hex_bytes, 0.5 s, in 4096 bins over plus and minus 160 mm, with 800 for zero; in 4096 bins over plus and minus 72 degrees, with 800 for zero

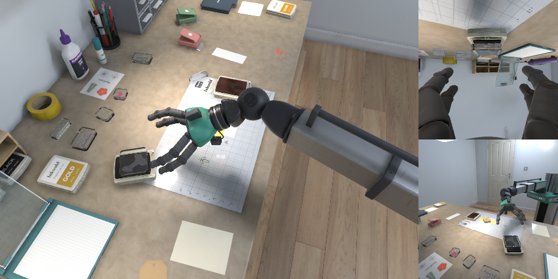R -124 599 414, -90 41 -14, 15 0 -99, 120, tips 18 -69 147, 18 67 147, -18 68 147, -18 -68 147. Camera 714, 0 82 58, 100 0 0

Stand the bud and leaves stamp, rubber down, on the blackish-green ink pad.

7F67FA7408007D08050BD800800800800800800800800800800800800
